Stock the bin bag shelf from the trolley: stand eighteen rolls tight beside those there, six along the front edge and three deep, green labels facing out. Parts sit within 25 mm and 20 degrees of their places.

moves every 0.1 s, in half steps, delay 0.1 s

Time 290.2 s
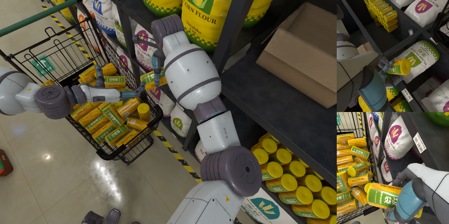C563 R492655366493591460505541591050t520522653i530593655m506591654e544617261 L453637359533523592410478538119t521536639i530349639m505349640e301593326

R556542454506496480500e541512447 L495500510471520518500
R553542456505496481500e537510452 L496502509474518515500
R546536463504496484500 L497510511478516513500
R538528470503498486500 L499514514482514513500
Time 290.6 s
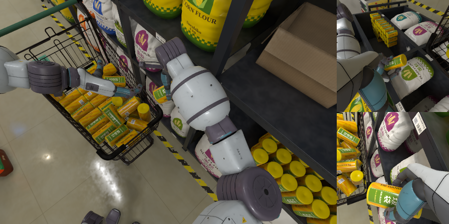C563 R505665357509593465509534594050t522522653i530593655m506591654e552619250 L453638360542544580420477555119t521536639i530349639m505349640e301577326

R533524473503498486500 L499518514484512512500
R533526473503498486500 L498520513484512512500
R533526473504498488500 L500520512484512512500e538430509
R535524472504498488500 L499520514484510512500e534456510
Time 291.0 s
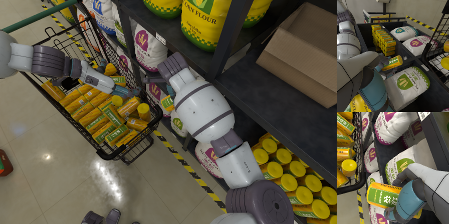C563 R512670352517593467510531594050t522522653i530593655m506591654e556621245 L452642362545554571427477564119t521536639i530349639m505349640e305566328

R535524472503498489500 L501524513486510511500e526488512
R532530471502498487500 L500528512486512511500e517518513
R532524476503498486500 L500526512486514511500
R532518476504498488500t501524495m500492498 L502522511486514511500
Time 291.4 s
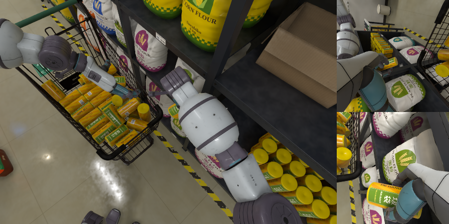C563 R519677346526592470512528595050t522522653i530593655m506590654e560622238 L453648364546565561434479572119t521536639i530349639m505349640e311562330

R542540461504496484500 L500550512482518516500
R561550449507496477500 L504570519477524521500
R576558440510496473500e531508428 L506590522472528524500
R582566434507496470500e531508423 L509608523471530525500
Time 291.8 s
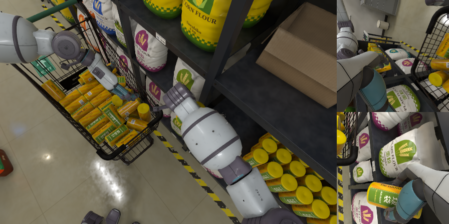C563 R532685337541588476513520597050t522522653i530593655m506590654e566624224 L453660367545579541450484585119t521536639i530349639m505349640e321577337

R585568432508496467500e525510422 L507618524475528524500
R585568432508496467500e519512423 L506618522478526522500
R584568430508496467500e516512425 L504614519482522520500
R583570429506496468500e511514430 L502604515485520518500
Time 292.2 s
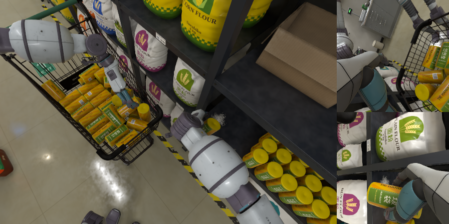C563 R549697325558579482514512598050t522522653i530593655m506590654e570626212 L454682370538591518469494595119t521536639i530349639m505349640e337587342

R584570430506496468500e507514435 L503586512489516513500
R587570436508496467500e504516441 L503566510493512511500
R590560460507496473500e500514461 L500546507496508509500
R599542506504498484500e499508494 L499522503
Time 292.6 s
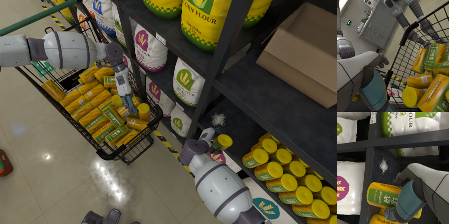C563 R570714310578562489513502599050t522522653i530593655m506590654e571630196 L454703372530595503483502599119t521536639i530349639m505349640e356601344

R607518550e496500524 L499502503501500502500
R604514568499500498500e493500542
R602510576t500523495e491500550 L498502501
R600506577e489502556
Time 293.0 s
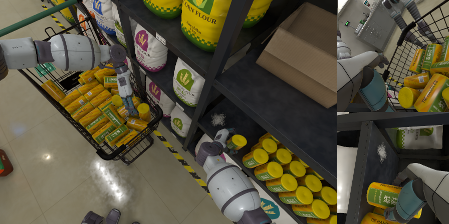C563 R590718318581558489513501599050t522522653i530593655m506590654e570630201 L454704373529596503484502599119t521536639i530349639m505349640e357601344

R593506570e486504555
R581502561e484502551
R566500551e485502544
R550500540e487502536
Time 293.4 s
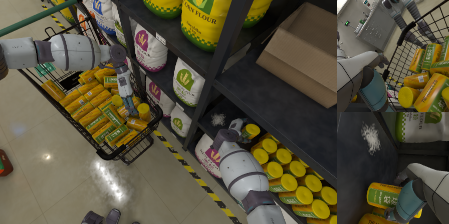C563 R612720334581558489513501599050t521522653i530593655m506590654e566631215 L454704373529596503484501599119t521536639i530349639m505349640e357600344

R532504525e491504524
R513498513e495500510
R502496503e498498501
hold
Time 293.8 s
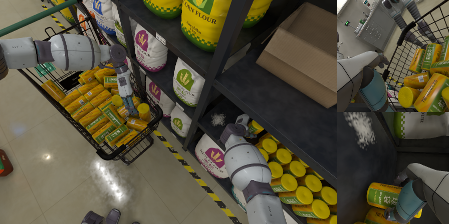C563 R618721338581558489513501599050t521521653i530593655m506590654e565631218 L454704373529596503484502599119t521536639i530349639m505349640e357601344

hold
hold
hold
R499498503
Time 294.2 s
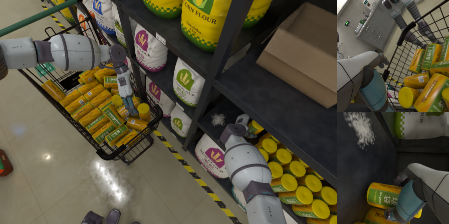C563 R618721338581558490512500599050t521521653i530593655m506590654e565631218 L454704373529596503484501599119t521536639i530349639m505349640e357601344

L500500500
hold
hold
hold
R512504500500498500500 L496504500501496502500t500498502i500503503m500503503
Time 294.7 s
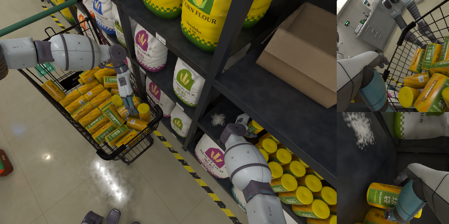C563 R618721339581558490512500599050t521521653i530593655m506590654e565631219 L454704373529596503484502599119t521536639i530349639m505349640e357601344

R523508500498496501500 L493506500503492501500t500494503i500507505m500506505
R531512500 L490508499504490502500t500490505i500510507m500510507
R532510502498496501500 L492508498504490502500t500490506i500511508m500511508
R533512501497496502500 L490508499505488501500i500511508m500511508
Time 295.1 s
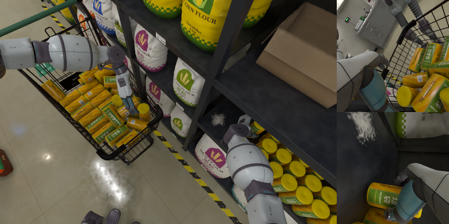C563 R623723339581558491511501599050t521521653i530593655m506590654e564632220 L453705373527596507478499598119t521529643i530357645m505356646e354600344

R532512499 L489508497505488501500t500496503i500511507m500511507
R523510500 L490506499504490502500t500497502i500511506m500511505
R513510499 L492506498504490502500t500495502i500512503m500512502
R504508500 L490508499504490502500t500493504i500511502m500511501
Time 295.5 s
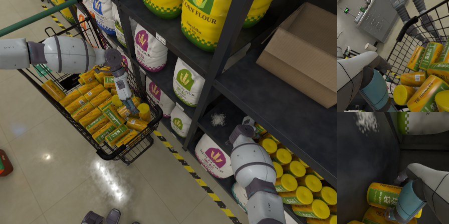C563 R629725339580559491509503600050t521521653i530593655m506590654e563633222 L451707373524596512470495595119t521522648i530371654m506370654e350599344

L490508499504490502500t500491504i500509500m500511500
L490508499504490502500t500490504i500508500m500511500
L493506500505490501500t500488503i500509500m500511500
L493508500505490501500t500490501i500510500m500511500
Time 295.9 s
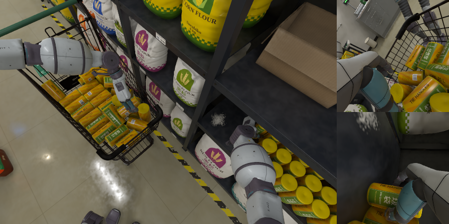C563 R629726339580559491509503600050t521521653i530593655m506590654e563633222 L448709373522596516464492593110t521514652i530382654m506382654e347598343

L490508499504490502500t500491500i500511500m500511500
L490508499504490502500t500491500i500511500m500511500e493486500
L493508500505490504500t500491500i500505500m500505500e494484501
L495506499505490504500t500490500i500505500m500505500e494488501
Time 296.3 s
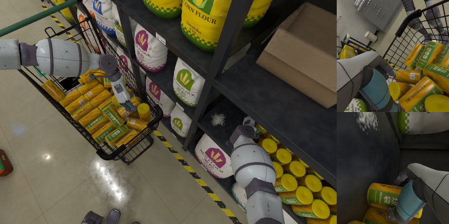C563 R629726339580559491509502600050t520521653i530593655m506590654e563633222 L446711373519596521457489590084t521501653i529395654m506396654e345597343

Rt503524496 L492510498504490502500t500489500i500504500m500503500
L491504501504490502500t500488500
L490510499504490502500t500498500
L493508500505490504500t500495500i500506500m500503500
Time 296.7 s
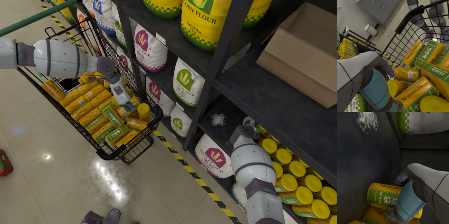C563 R629726339580559491509503600050t520521653i530593655m506590654e563633222 L445712372515596526451485586067t521488653i529401654m506401655e343595343

L493508500505490504500t500499500i500501500m500501500
L493508500504490502500t500499500
L491510501504490502500t500497500m500499500
L492514502505490504500
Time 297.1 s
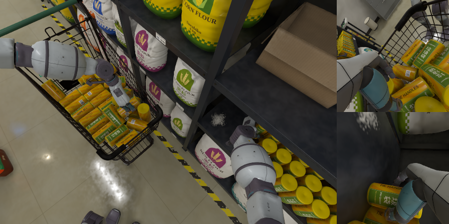C563 R629726339580559491509503600050t521521653i530593655m506590654e563633222 L442714373510595530444480581062t521485653i529403655m506403655e342593343

L493518504505492504500e508490502
L496522505504494502500e510498501
L498524508503496501500e510506501
L501526509
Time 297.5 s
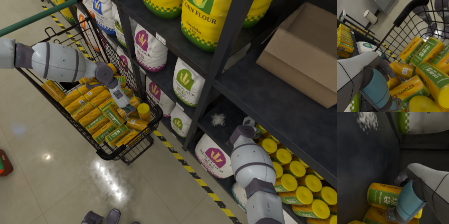C563 R629726339580559491509503600050t521521653i530593655m506590654e563633222 L441718374506594533440477577060t521483653i529402654m506402655e344593343

L501528506
L502526508
L502524511
L502524511
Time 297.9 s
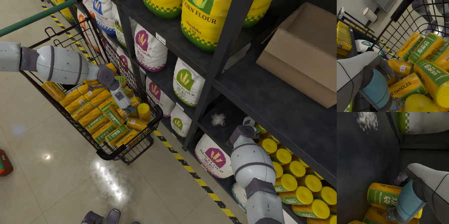C563 R629726339580559491509503600050t521521653i530593655m506590654e563633222 L441723375506594534440476576060t521483653i529402654m506402655e346596343

L501526509
L503526510
L502524508e513514499
L501514506
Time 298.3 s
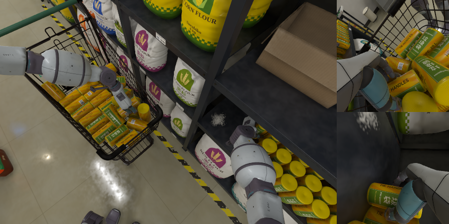C563 R629726339580559491509503600050t521521653i530593655m506590654e563633222 L441729377506594533440477576060t521482653i529402654m506402655e348602343

hold
hold
hold
Lt500502500i500498500m500498500
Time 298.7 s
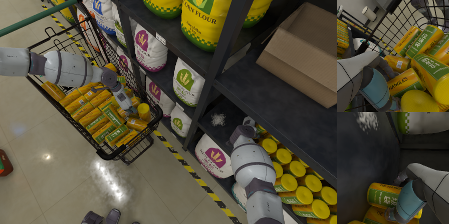C563 R629726339580559491509503600050t521521653i530593655m506590654e563633222 L441731378506594534440476576059t521482653i529402654m506402655e349602343

L502504499t500505500i500494500m500495500
L503508501t500508500i500491500m500491500
L503510501t500510500i500490500m500490500
L501510502t501509500
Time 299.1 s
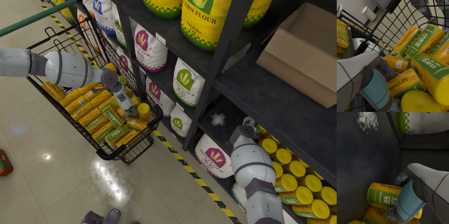C563 R629726339580559491509503600050t521521653i530593655m506590654e563633222 L442732378506594534440476576071t521487653i529395655m506396655e349603343

L501512502t501507500
L502512503t501505500
L502512503
L501512502
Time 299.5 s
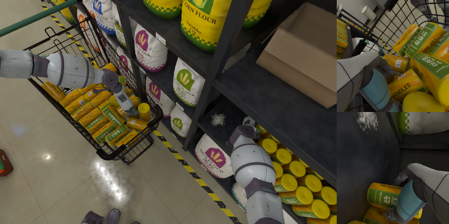C563 R629726339580559491509503600050t521521653i530593655m506590654e563633222 L442734378506594534440476576085t521496653i530391655m506390655e350605343

L501512502501500502500
L500512504t501498500
L500512504t501497500
L500514504
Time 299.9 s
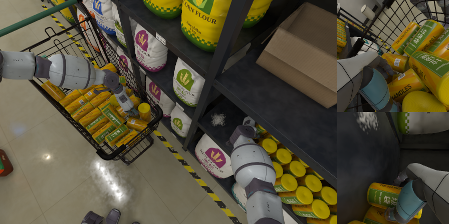C563 R629726339580559491509503600050t521521653i530593655m506590654e562633222 L442736379505594534440475576086t521498653i530391655m506390655e351606343

L502514503t502496500
L501514502t502496500
L501510502t502495500
hold
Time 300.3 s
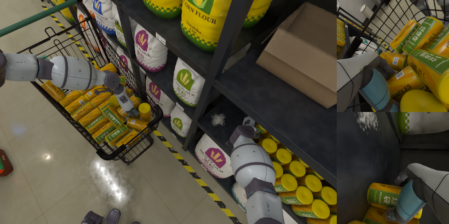C563 R629726339580559491509503600049t521521653i530593655m506589654e562633222 L442739379505594534440475576084t521496653i530391655m506390655e352608342

Rt504524495m500494498 Lt501496501
hold
hold
L501504502
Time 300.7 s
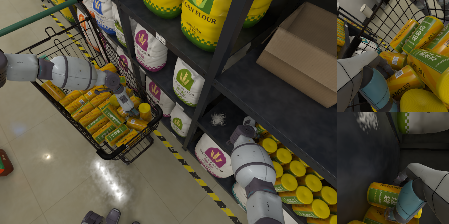C563 R629726339580559491509503600049t522521653i530593655m506589654e563633222 L442739380505594534440475576083t522494653i530391655m506390655e352609342

L501508502
L501512502499498498500t500498500e504504500
L501514502499496498500
L499514503
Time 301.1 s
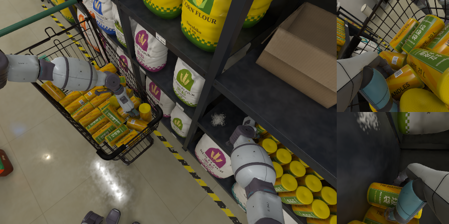C563 R629726339580559491509503600049t522521653i530593655m506590654e563633222 L442740380505594534439476576082t522493653i530391655m506390655e353609342

L498514501500496500500
L499514503
L500516504502496499500
L500516504i501502500
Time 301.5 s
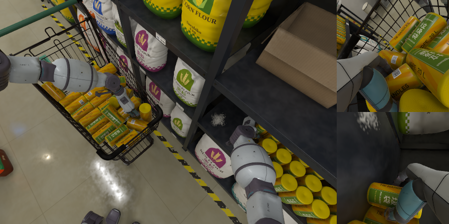C563 R629726339580559491509503600049t522522653i530593655m506590654e563633222 L442742380505594534437476574083t521493653i529389654m506390655e353611342

L498514504502498499500
hold
Rt502524495 Li501502501
Lt501499500
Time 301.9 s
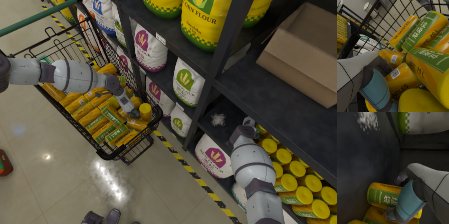C563 R629726339580559491509503600049t522522653i530593655m506590654e563633222 L442743380506594534436478574082t521493653i530390654m506390655e353613341

hold
hold
hold
hold
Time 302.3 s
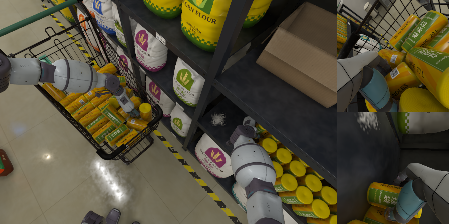C563 R629726339580559491509503600049t522522653i530593655m506590654e563633222 L442743380506594534436478574082t522493653i530391655m506390655e352613341

Lt499500500
hold
Li500501500m500499500
hold
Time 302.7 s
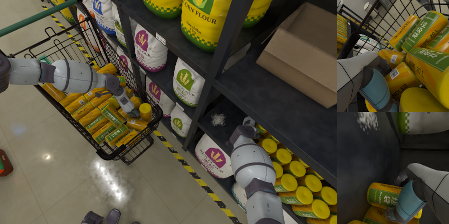C563 R629726339580559491509503600049t522522653i530593655m506590654e563633222 L442743380506594534436478574082t521493653i530391655m506390655e352613341

hold
hold
hold
Rt502521496i500486497 Lm499500500
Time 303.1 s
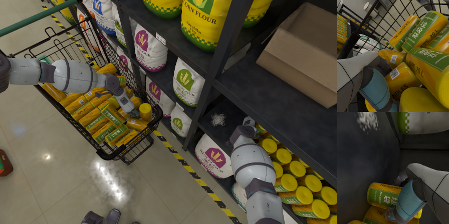C563 R629726339580559491509503600049t522522653i530593655m506590654e563633222 L442743380506594534436478574083t521493653i530391655m506390655e352613341

Rt501510499i500494499m500497499 Lt500501500i500504500m500504500
Rt500499500i500500501m500501500 Li500505500m500505500
Ri500501500 Lm500505500
Rm500501500 Li500501500m500505500
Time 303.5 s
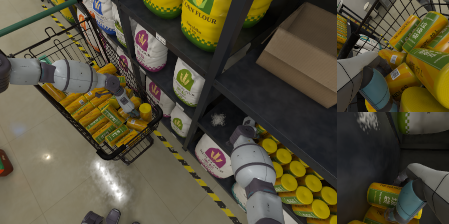C563 R629726339580559491509503600054t521519653i530595655m506591654e563633222 L442743380506594534436477574081t521495653i530392654m506394655e353613341

Rt500501500i500500499m500501500 Li500500501m500505500
Rt500499500i500501500m500502500 Li500500501m500505500
Rt500496500i500505500m500506500 Li500501500m500505500
Rt500493500i500509500m500512500 Li500499500m500505500
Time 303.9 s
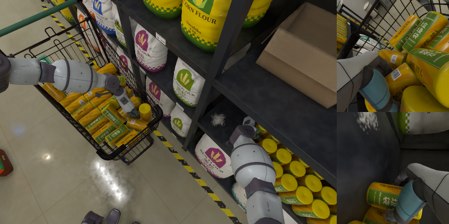C563 R629726339580559491509503600059t521516653i530598655m505594654e563633222 L442743380506594534436477574079t521495653i530391655m506400655e353613341

Rt500490500i500513500m500513500 Li500498500m500505500
Rt500491500i500509500m500511500 Lm500505500
Rt500496500i500503500m500505500 L499506503i500499500m500505500
Lm500505500
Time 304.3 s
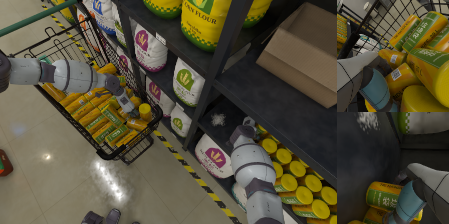C563 R629726339580559491509503600081t521507653i530609655m505607655e563633222 L442743380506594534436477574077t521495653i530389655m506405655e353613341

Lt500494500i500503500m500501499
Lt501484500i500509500m500503499
Lt501475499i500515500m500505498
Lt501476499i500516500m500508498
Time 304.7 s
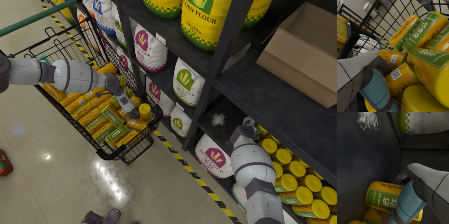C563 R629726339580559491509503600080t521507653i530608655m505608655e563633222 L442743380506594534436477574073t521492653i530391654m506406654e353613341

Lt501476498i499518499m500512497
Lm501515497
Lt501479498i499517499m501516497
Lt501478497m501519496
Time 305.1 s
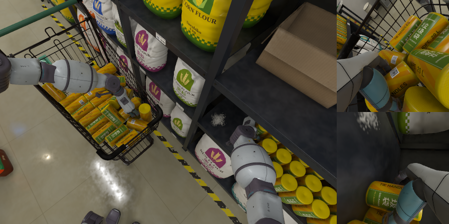C563 R629726339580559491509503600080t521507653i530608655m505608655e563633222 L443743379506594533437478574061t522485653i530400654m506406655e353613341

hold
Lt501476497i500510499m501520496
hold
R500502500
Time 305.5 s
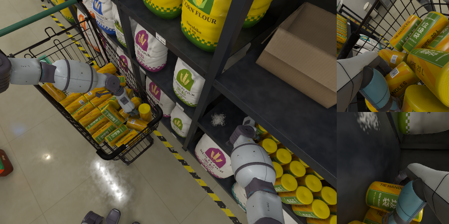C563 R629726339580559491509503600080t521507653i530608655m505608655e563633222 L442743380506594534436477574054t523483653i530407654m506411655e353613342

R500504500 Lt499476496i500504499m500515495
hold
hold
hold
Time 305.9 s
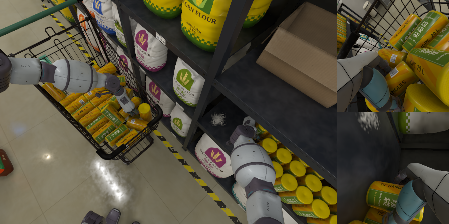C563 R629726339580559491509503600080t521507653i530608655m505608655e562633222 L442744380505594534436477573051t523482653i530407654m505412655e353612342

R483490499 L499502498498500501500
R462478499
R441466498 L499502498
R420464492
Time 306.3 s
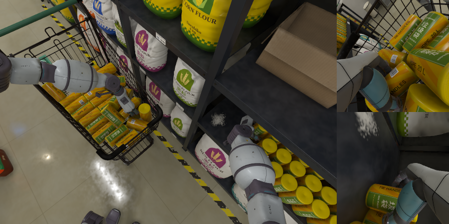C563 R622722339580559491509503600080t521507653i530608655m505608655e565632219 L442743380505594534436477574051t523481653i530407654m505412655e353612342

R401472468e521484454 Lt498479497i500504500
R393484443499500498500e523488442
R391490428e521494438
R389494424e516498441
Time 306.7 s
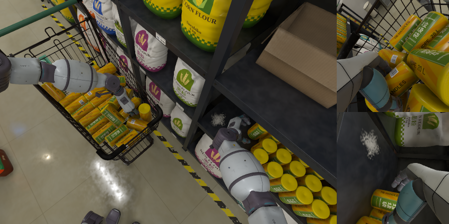C563 R600717328581558492508503600080t521507653i530608655m505608655e569629207 L442743380505594534436477573051t522481653i530408654m505412655e353612342

R388490427e511498449
R387490433500500500500e506502459
R381488453505498501500e499510475
R372488474508496502500e493520492
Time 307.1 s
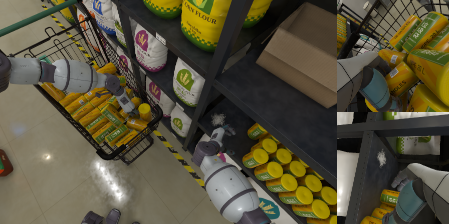C563 R579715315581559493507501600080t521507653i530608655m505608655e571629199 L442743380505594534436477573051t522481653i530408654m505412655e353612342

R367488492513494502500e486528508 L500504500
R365488500514492501500e482534516 L500502500
R370478509514492501500e481534523 L498484497
R370470513515490502500e478534530 L498462492
